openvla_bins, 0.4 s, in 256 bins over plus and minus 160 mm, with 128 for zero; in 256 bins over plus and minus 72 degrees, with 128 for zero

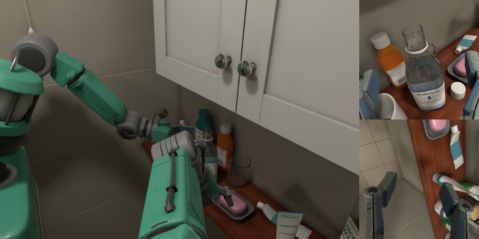R 82 206 633, 40 65 64, 89 -43 -13, 62. L 45 65 904, 98 21 6, -4 44 -90, 108. Camera 1764, 0 -90 -44

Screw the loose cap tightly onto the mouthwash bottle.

128 128 128 128 128 128 136 148 165 146 128 117 147 224
